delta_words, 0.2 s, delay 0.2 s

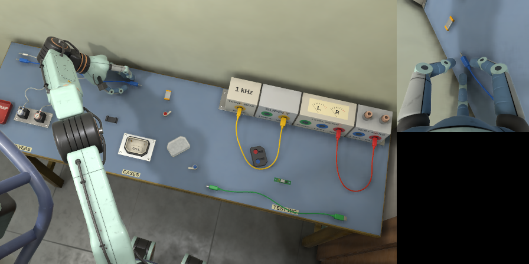R -225 1287 630, 71 70 2, -70 71 -3, 32, tips 0 -25 146, 21 12 147, -20 12 147. Base. Camera 1323, 1 94 33, 100 -1 0

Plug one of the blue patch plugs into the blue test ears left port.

R right 17 down 17 away 3 tipaway 0 close 15t500508501i493496500m507496500 B500500500
